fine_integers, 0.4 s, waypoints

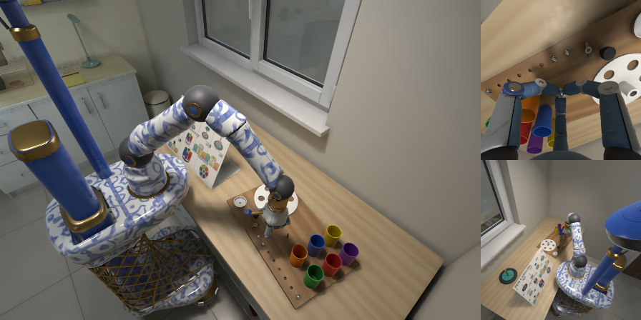R 330 -412 858, 2 6 -100, 90 43 4, 11, tips 0 -12 131, 12 6 132, -12 6 132. Base. Camera -57 -713 1675, 45 56 -70, 78 -62 0
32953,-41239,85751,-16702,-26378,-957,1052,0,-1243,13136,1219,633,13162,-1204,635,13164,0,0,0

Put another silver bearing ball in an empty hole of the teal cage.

41109,-28213,84905,-12547,-28493,-1643,0,0,-701,12814,319,152,12540,-313,146,12537,6,-8,1
